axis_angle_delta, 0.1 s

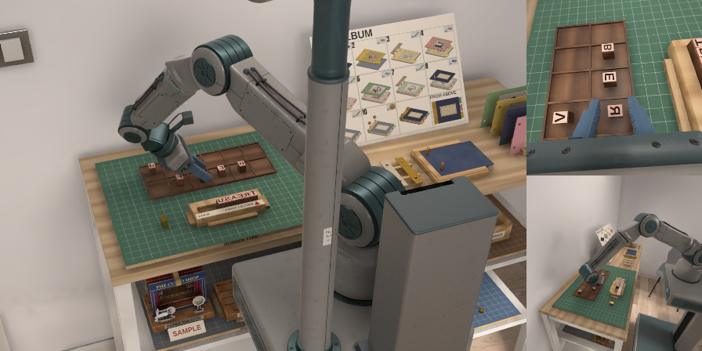R 596 162 863, 1 -65 -76, -100 -1 0, 38. Base. Camera -822 492 1932, 76 -26 -60, -33 -94 -1

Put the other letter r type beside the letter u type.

position: -0.1 0.0 0.0; rotation: 0.84 0.55 0.00 0.5; gripper: 0.0
base: 0.0 0.0 0.0
